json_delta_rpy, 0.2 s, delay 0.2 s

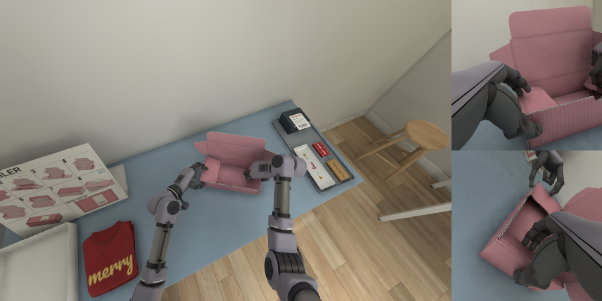R 521 -91 46, 11 2 -99, 2 100 2, 44, tips 15 16 124, 23 76 125, 5 75 125, -11 41 63, -27 38 57. L 488 146 71, 37 -54 -75, -90 -1 -44, 59, tips 15 -10 125, 24 -83 125, 5 -86 125, -11 -40 66, -27 -38 59. Base. Camera 227 9 795, 49 7 -87, 14 -99 0

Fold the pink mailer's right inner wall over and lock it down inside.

{"right": {"position": {"x": 0.4, "y": -1.9, "z": 0.4}, "rotation": {"roll": -0.2, "pitch": -0.1, "yaw": -0.2}, "grip": 0.24, "thumb": {"thumb_x": 0.2, "thumb_y": 3.9, "thumb_z": -0.6}, "index": {"index_x": -0.2, "index_y": -2.8, "index_z": -0.4}, "middle": {"middle_x": 0.0, "middle_y": -2.9, "middle_z": 0.2}}, "left": {"grip": 0.46, "middle": {"middle_x": 0.0, "middle_y": 1.4, "middle_z": -0.6}}}
